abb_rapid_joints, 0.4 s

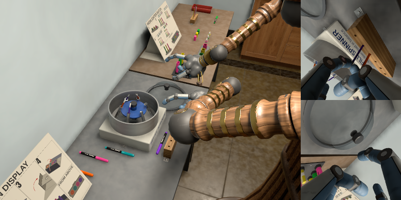R joints 107 81 -140 126 -8 -47 95, 457 -582 954, 65 -29 -70, 64 -29 71, 47, tips 0 31 134, 34 0 179, 0 97 179, -34 0 179. L joints -18 56 -106 95 15 -103 119, 430 -280 931, 71 -2 -71, -71 3 -71, 47, tips 0 -31 133, 11 0 178, 0 -97 179, -10 0 178. Torso joints 516. Base. Camera 454 676 1829, 9 -75 -65, -99 -14 2
T_ROB_R: MoveAbsJ [106.8,81.3,-139.9,125.8,-8.0,-47.2,95.3], vmax, fine, tool0;
T_ROB_R: g_MoveTo 47.1;
T_ROB_R: Set_thumb [0.0,30.8,133.5];
T_ROB_R: Set_index [34.3,-0.2,179.0];
T_ROB_R: Set_middle [0.1,97.5,178.7];
T_ROB_R: Set_ring [-34.3,0.5,178.6];
T_ROB_L: MoveAbsJ [-18.2,55.6,-106.2,95.0,14.5,-102.5,118.8], vmax, fine, tool0;
T_ROB_L: g_MoveTo 46.9;
T_ROB_L: Set_thumb [0.0,-30.5,133.0];
T_ROB_L: Set_index [10.7,0.0,177.9];
T_ROB_L: Set_middle [-0.1,-97.0,178.9];
T_ROB_L: Set_ring [-9.8,0.1,177.8];
Set_torso [516.5];
Set_base [0.0,0.0,0.0];

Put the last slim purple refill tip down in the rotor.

T_ROB_R: g_MoveTo 47.4;
T_ROB_R: Set_thumb [0.0,30.8,133.7];
T_ROB_R: Set_index [34.5,-0.2,178.9];
T_ROB_R: Set_middle [0.1,97.1,178.5];
T_ROB_R: Set_ring [-34.4,0.4,178.5];
T_ROB_L: MoveAbsJ [-17.6,57.5,-104.4,99.1,16.3,-106.0,117.7], vmax, fine, tool0;
T_ROB_L: Set_thumb [0.0,-30.9,133.0];
T_ROB_L: Set_index [4.7,0.0,174.4];
T_ROB_L: Set_middle [-0.1,-96.8,178.7];
T_ROB_L: Set_ring [-4.4,0.1,174.7];
Set_base [-0.1,-0.1,0.0];
